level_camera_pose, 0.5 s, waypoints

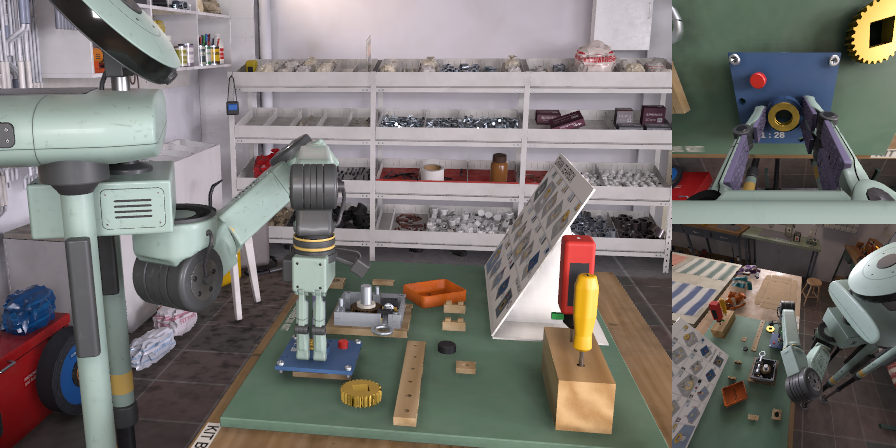R -35 445 1077, -1 100 1, -16 0 -99, 43. Base. Camera 502, 0 23 97, 100 1 0
R491611519499600501484500401043 B500500500

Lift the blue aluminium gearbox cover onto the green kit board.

R491614519500600500484500401060
